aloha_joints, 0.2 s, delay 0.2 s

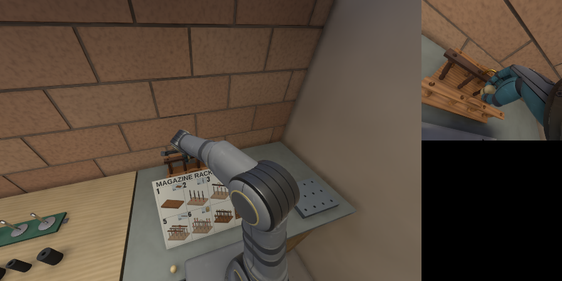R joints -9 8 11 104 -33 42 54, 514 109 240, 0 0 -100, 97 -25 0, 14, tips 13 26 104, 20 53 105, 6 52 104. Torso joints 574. Base. Camera 23 135 719, 76 -22 -61, -28 -96 0
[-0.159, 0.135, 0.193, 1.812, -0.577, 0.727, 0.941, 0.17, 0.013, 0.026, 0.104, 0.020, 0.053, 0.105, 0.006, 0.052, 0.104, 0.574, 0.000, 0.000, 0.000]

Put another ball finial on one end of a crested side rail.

[-0.358, 0.318, 0.237, 1.693, -0.763, 0.816, 1.267, 0.00, 0.015, 0.035, 0.102, 0.019, 0.047, 0.104, 0.006, 0.050, 0.103, 0.574, 0.000, 0.000, 0.000]
